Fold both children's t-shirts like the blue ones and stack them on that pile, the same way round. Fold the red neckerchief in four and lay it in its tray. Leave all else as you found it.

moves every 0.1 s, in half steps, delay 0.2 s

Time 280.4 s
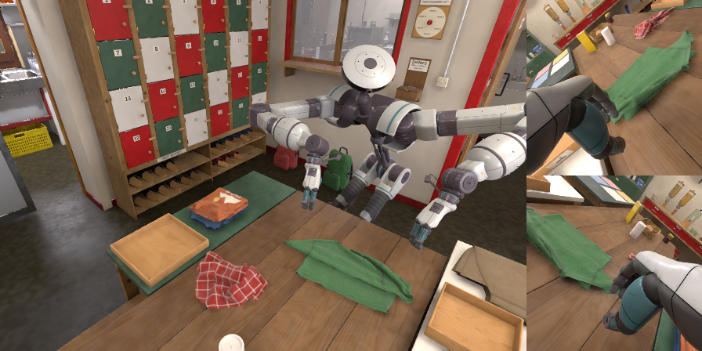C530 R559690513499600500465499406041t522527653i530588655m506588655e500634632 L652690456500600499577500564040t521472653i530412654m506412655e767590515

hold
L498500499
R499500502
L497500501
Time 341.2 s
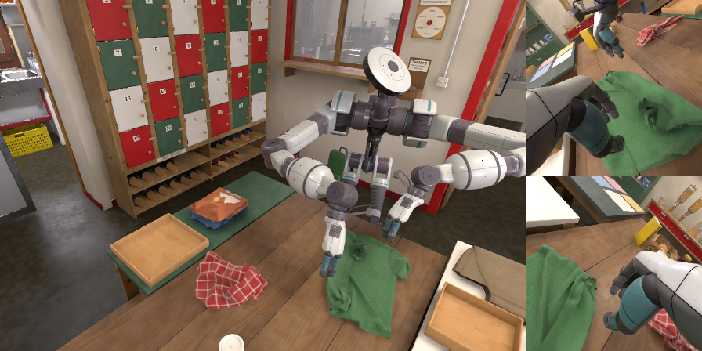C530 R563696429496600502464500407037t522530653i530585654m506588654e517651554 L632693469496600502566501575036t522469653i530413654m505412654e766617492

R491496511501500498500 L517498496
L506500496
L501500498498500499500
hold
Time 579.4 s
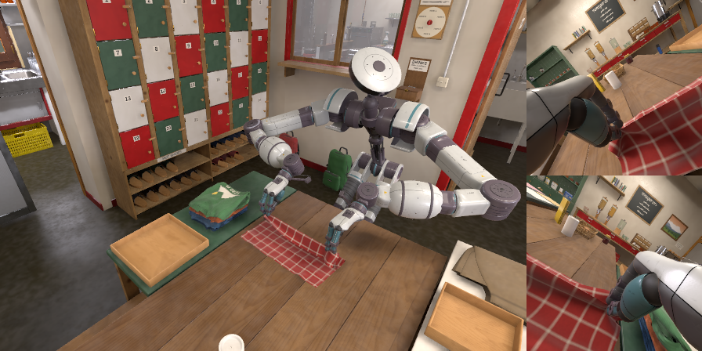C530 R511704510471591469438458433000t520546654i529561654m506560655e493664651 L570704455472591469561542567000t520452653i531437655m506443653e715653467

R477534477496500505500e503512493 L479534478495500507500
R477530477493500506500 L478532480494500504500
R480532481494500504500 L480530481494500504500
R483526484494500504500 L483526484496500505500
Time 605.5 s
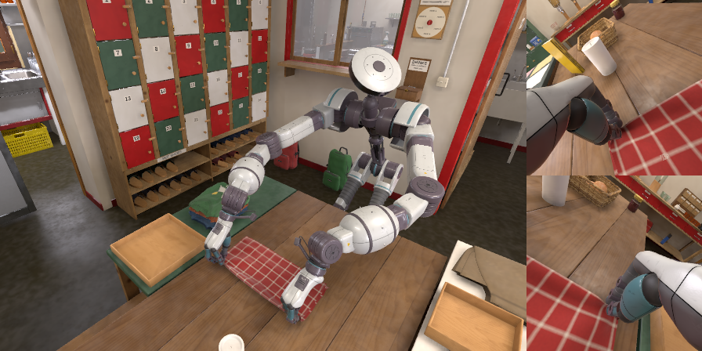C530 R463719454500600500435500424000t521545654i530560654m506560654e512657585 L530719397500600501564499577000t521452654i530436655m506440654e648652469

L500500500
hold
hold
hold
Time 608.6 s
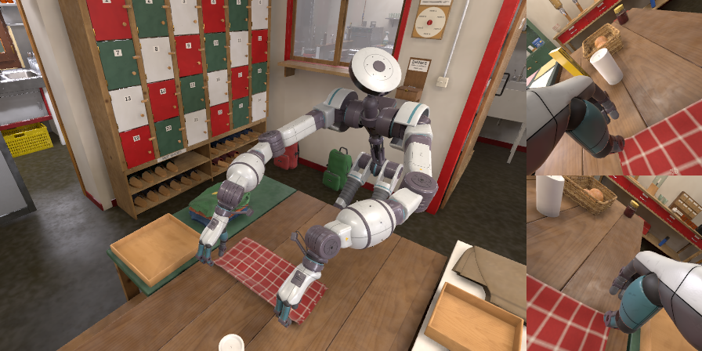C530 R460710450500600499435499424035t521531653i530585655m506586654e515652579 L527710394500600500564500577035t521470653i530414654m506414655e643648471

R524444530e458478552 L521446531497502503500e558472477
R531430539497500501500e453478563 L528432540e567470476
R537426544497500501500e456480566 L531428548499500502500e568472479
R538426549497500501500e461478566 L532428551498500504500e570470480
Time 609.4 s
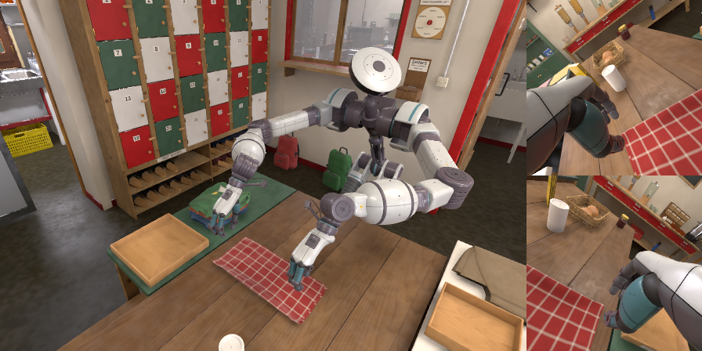C530 R472686465496600495435494424034t521531653i530585655m506586654e500645601 L537687410496600495565506576035t521469653i530414654m506414655e666638463

R545448557500502500500e478480556 L542448559499502502500
R548448560500500500500e480478552 L543448562
R549448563500500500500e482480553 L545450563499500502500
R550452565500502500500e484484552 L544452565e551476498
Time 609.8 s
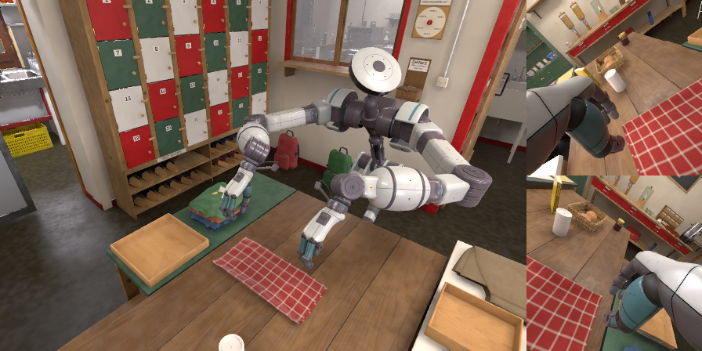C530 R480677476495600494435492425034t521531653i530585655m506586654e495642614 L544677420495600494566508575035t521469653i530414654m506414655e678635462

R550454565500502500500e487482551 L546454565500502500500e551476498
R551456568500500500500e487482551 L549458569500502500500e549480502
R553458569500500500500e489484552 L551458570500502500500e549484503
R556462572500502500500e489486550 L552460570500502500500e550484506
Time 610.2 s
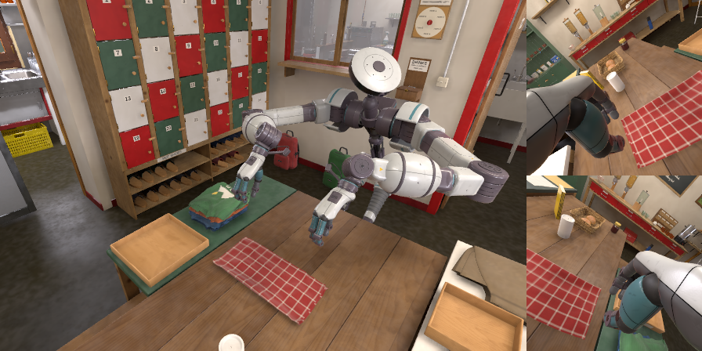C530 R492665491493599493434490425034t521531653i530585655m506586654e491638625 L555666436493599492566511574035t521469653i530414654m506414655e690630461

R558464573499502502500e492484549 L552464572500502500500e549486503
R559470575e492486549 L555470574500502500500e547488507
R559472575500500500500e495486548 L555470574500500500500e543488506
R554476571 L551474570500500500500e541486507
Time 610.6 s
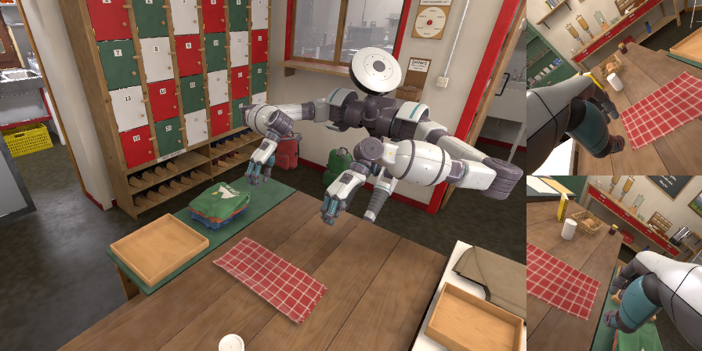C530 R504658506491599491434487426034t521531653i530585655m506586654e489635636 L566658451491599491567513573035t521469653i530414654m506414655e701627462

R547480562500502500500 L545482563500502500500
R533488545 L531488544
R521496527 L519496526
R509500510 L509498510501500498500
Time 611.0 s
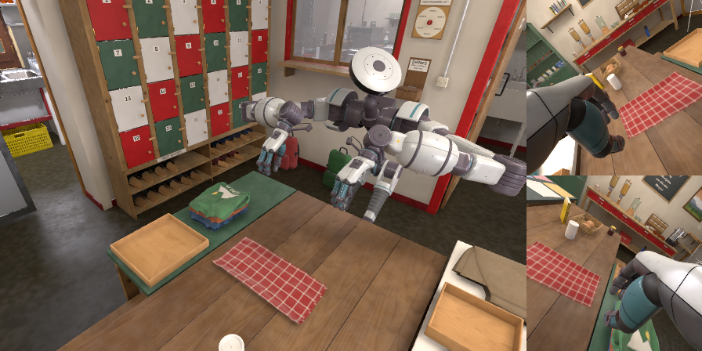C530 R514653519491599489433486427034t521531653i530585655m506586654e488633646 L575654463490599489567515573035t521469653i530414654m506414655e710625464

hold
L500500500
hold
hold
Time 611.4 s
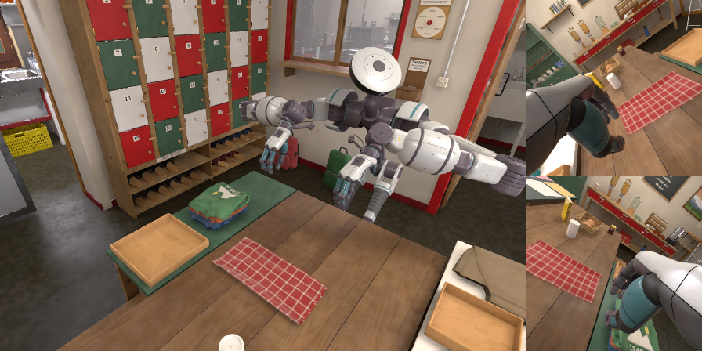C530 R517653523491599490433486427034t521531653i530585655m506586654e488633648 L578653467491599489567514573035t521469653i530414654m506414655e711625464

hold
hold
R498502499 L498502499
hold
L500502500
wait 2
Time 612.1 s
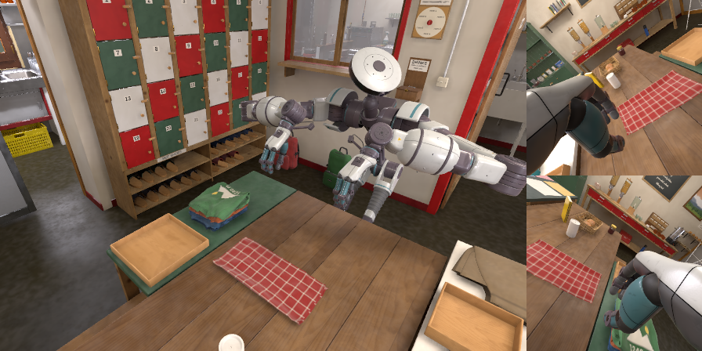C530 R516653523491599490433487427034t521531653i530585655m506586654e488633648 L578653467491599490567514573035t521469653i530414654m506414655e711625464

hold
B500498501
B499496501
B498494502
B498493503
B498491504
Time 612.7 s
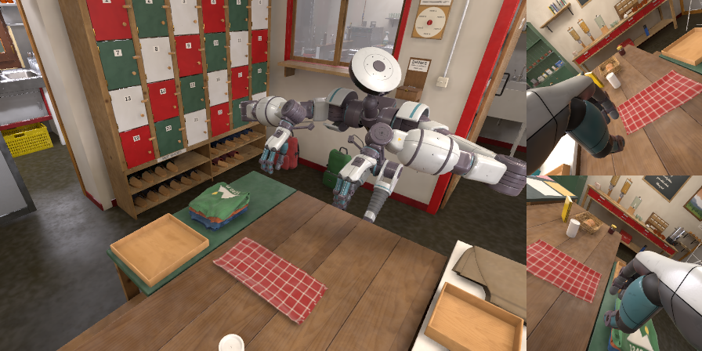C530 R516653523491599490433487427034t521531653i530585655m506586654e487633648 L578654467491599490567514573035t521469653i530414654m506414655e711625465

B497489505
B496486505
B496484506
B496483507
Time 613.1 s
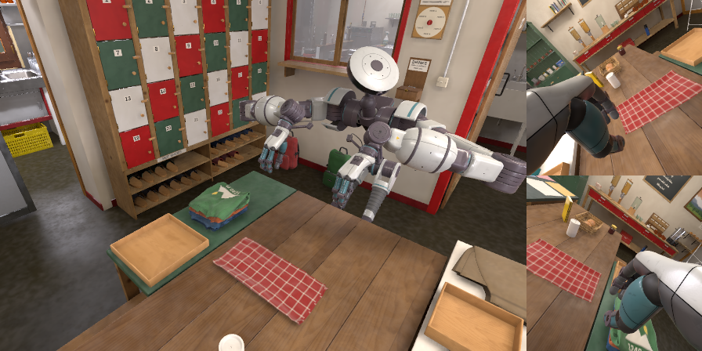C530 R515653524491599490434487426034t521531653i530585655m506586654e485633649 L577654470491599490566514574035t521469653i530414654m506414655e711625469

B495482508
B494480508
B494478509
B494476510
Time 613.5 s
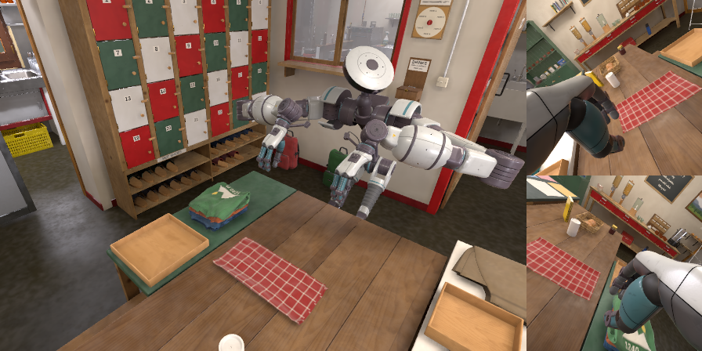C530 R513653528491599490435487425034t521531653i530585655m506586654e481633652 L576653474491599489565514575035t521469653i530414654m506414655e710625476

B494474510
B493473510
B493471511
B492470512
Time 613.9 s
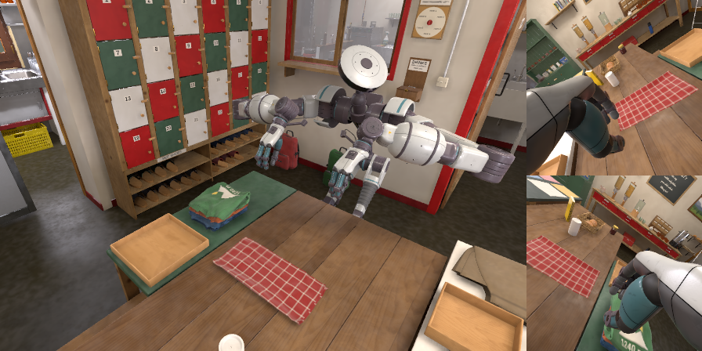C530 R511653532491599490438487423034t521531653i530585655m506586654e475633655 L575653481491599489563514577035t521469653i530414654m506414655e709625486

B492469513
B492468513
B491466514
B491465514
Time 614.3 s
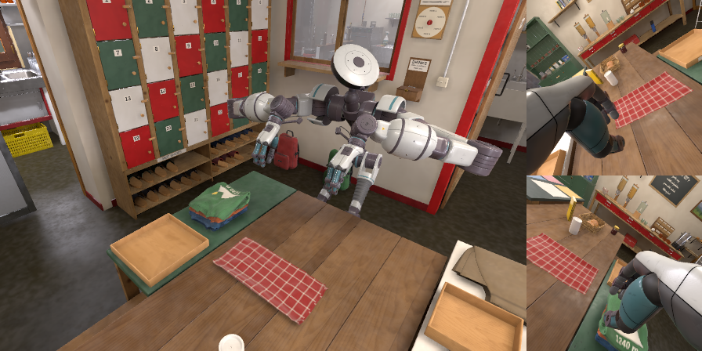C530 R508653537492599489440487421034t521531653i530585655m506586654e467633660 L574654487492599489560514578035t521469653i530414654m506414655e707625498

B491464515
B491463515
R500500500 B490462515
B490461515
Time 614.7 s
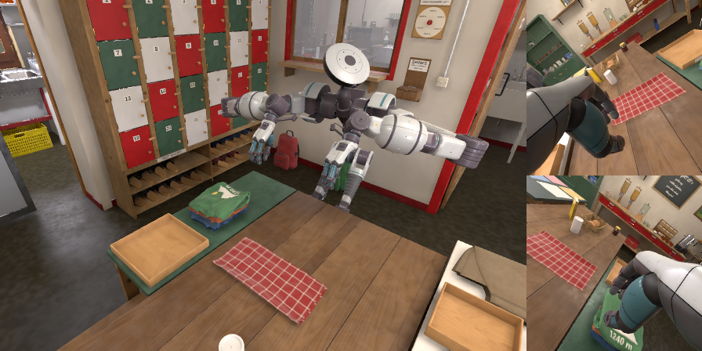C530 R503653544492599489444487418034t521531653i530585655m506586654e457633664 L571653497492599488557514581035t521469653i530414654m506414655e704625513

B490460516
B490460516
B490459516
B490459516
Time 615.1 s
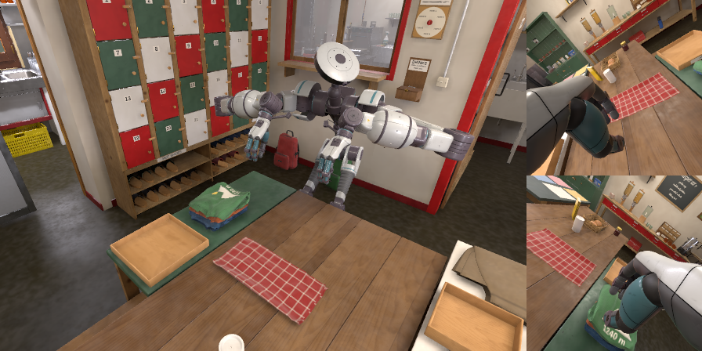C530 R498653551493599489447487416034t521531653i530585655m506586654e447633669 L568653507493599488553514584035t521469653i530414654m506414655e700625529

B489458517
B489458517
B489458517
B490458517
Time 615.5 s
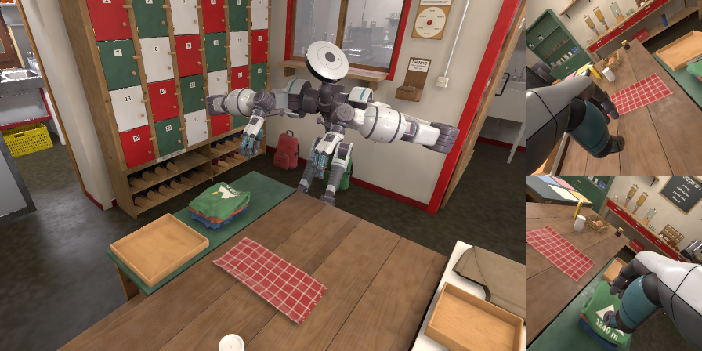C530 R492653558493599488452487414034t521531653i530585655m506586654e435633673 L564654518493599488549514586035t521469653i530414654m506414655e695625546

B490457517
B489457517
B489458517
B489458517
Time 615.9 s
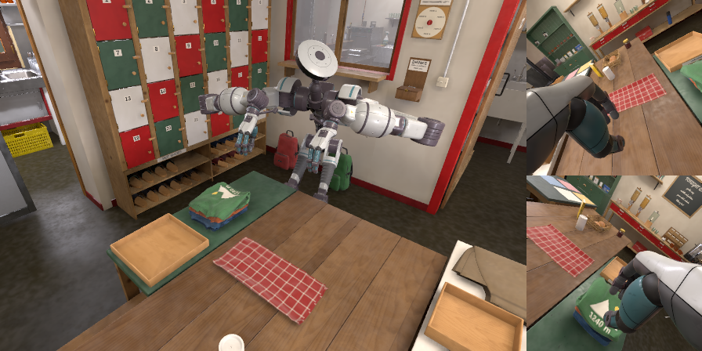C530 R486653564494599488455487412034t521531653i530585655m506586654e423633677 L560653527494599487545514588035t521469653i530414654m506414655e689625563

B490459517
B490459517
B490459516
B490460516
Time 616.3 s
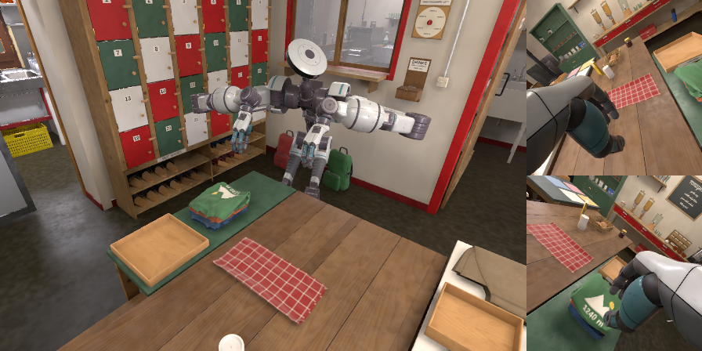C530 R479653572495599488460487409034t521531653i530585655m506586654e411633680 L555653539495599487540514591035t521469653i530414654m506414655e682625579

B490461516
B490461515
B490462515
B490463515
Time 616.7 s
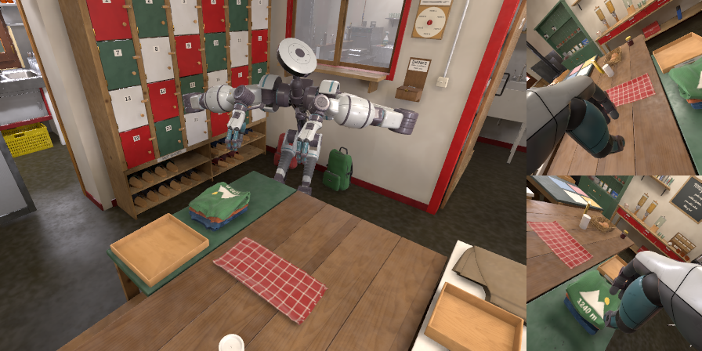C530 R472653577495599488465487407034t521531653i530585655m506586654e399633683 L549653548495599487536514592035t521469653i530414654m506414655e675625595

B491464515
B491465514
B492467513
B492468513
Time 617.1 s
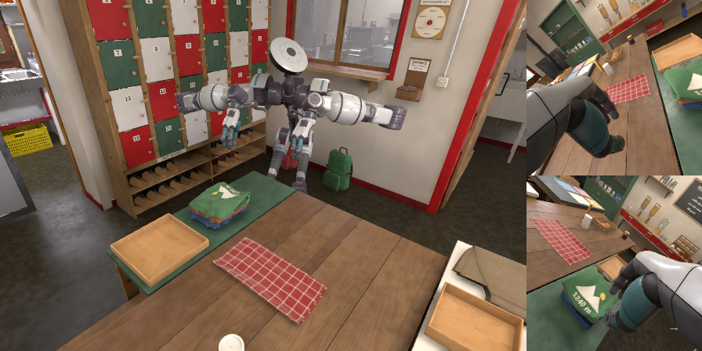C530 R465653583496599487469487406034t521531653i530585655m506586654e388633685 L544653557496599487531514594035t521469653i530414654m506414655e667625609

B492469512
B492470512
B493472511
B493473511
